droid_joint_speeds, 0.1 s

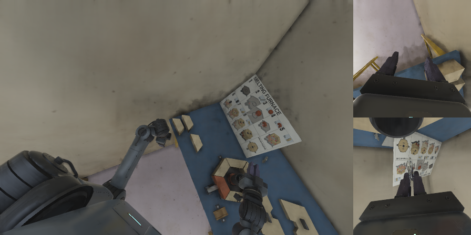R joints -28 4 1 122 -8 -28 5, 460 -229 209, 91 11 -40, -12 99 0, 13. L joints -12 -8 11 109 -46 -98 -37, 344 223 71, 0 0 -100, 94 34 0, 70. Torso joints 587. Base. Camera 209 35 877, 34 24 -91, 58 -81 0

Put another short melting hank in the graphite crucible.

[-0.58, -0.20, -0.13, -0.06, 0.27, 1.32, -0.31, 0.93, 0.00, 0.00, 0.00, 0.00, 0.00, 0.00, 0.00, 0.26, 0.000, 0.000, 0.000, 0.00]
